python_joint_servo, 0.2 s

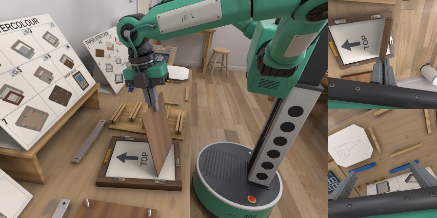R joints 114 14 -91 83 -68 98 -110, 578 9 1109, 0 0 -100, 0 100 0, 110. L joints -7 127 -12 94 126 -85 88, 419 616 1018, -27 0 -96, -96 -3 27, 3. Torso joints 544. Base. Camera 253 1063 1316, 24 -81 -54, -94 -33 7
right.servo_j([1.986, 0.250, -1.587, 1.442, -1.182, 1.705, -1.926])
right.gripper.move(0.110)
left.servo_j([-0.128, 2.212, -0.216, 1.646, 2.203, -1.489, 1.529])
left.gripper.move(0.003)
torso.move(0.544)
base.move(0.000, 0.000, 0.000)

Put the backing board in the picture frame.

right.servo_j([1.986, 0.251, -1.587, 1.443, -1.182, 1.705, -1.926])
left.servo_j([-0.095, 2.212, -0.261, 1.659, 2.220, -1.474, 1.597])
left.gripper.move(0.001)
